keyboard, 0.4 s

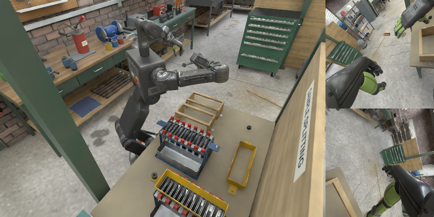R 290 754 1242, 43 90 -6, 20 -3 98, 96, tips 15 -25 116, 21 119 116, 4 120 116, -13 118 115, -28 115 94. L 99 685 1449, 0 100 0, -99 0 -12, 26, tips 15 -26 124, 21 -67 125, 4 -67 125, -13 -68 121, -27 -70 109. Base. Camera 1024, -3 67 75, 100 5 0

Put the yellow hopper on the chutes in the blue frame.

R> d43 f23 s94 i3 e18 j4 thumb 0 3 2 middle 0 0 1 little 0 -1 1
